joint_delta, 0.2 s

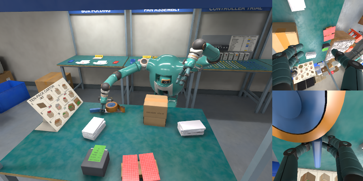R joints 81 59 -38 65 57 -93 -17, 651 -417 24, 13 -20 -97, 82 57 -1, 16, tips 0 -18 145, 12 15 144, -12 15 146. L joints 147 67 -91 63 -65 82 43, 665 217 411, 43 -27 -86, 89 28 35, 76, tips 0 47 145, 12 -46 147, -12 -47 147. Torso joints 375. Base. Camera 1481 287 765, -81 -36 -46, -40 92 -1

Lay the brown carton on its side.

R499499500497499503499485t500506498i500495499m500496499 L500499500499500500500501t500500500i500500500m500500500
